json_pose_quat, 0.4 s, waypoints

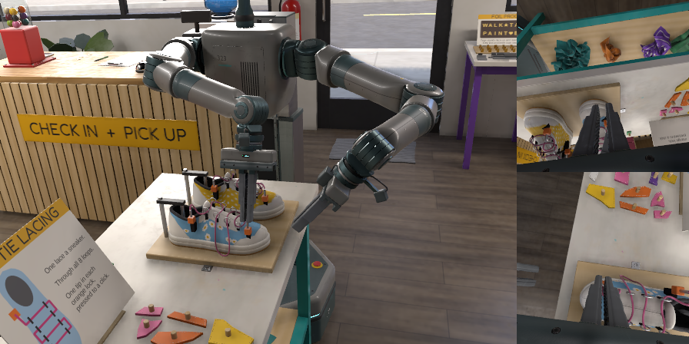R 667 263 946, 33 4 -94, 14 -99 0, 5. L 647 392 939, 9 -63 -77, 99 14 0, 12. Base. Camera 1606 740 1574, -82 -38 -43, -40 92 -6
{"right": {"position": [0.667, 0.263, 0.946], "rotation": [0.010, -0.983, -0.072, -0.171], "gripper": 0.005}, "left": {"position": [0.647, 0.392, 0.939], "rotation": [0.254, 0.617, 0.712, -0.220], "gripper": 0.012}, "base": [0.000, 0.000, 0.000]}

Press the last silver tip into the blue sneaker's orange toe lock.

{"right": {"position": [0.667, 0.263, 0.932], "rotation": [0.010, -0.983, -0.072, -0.169], "gripper": 0.000}}
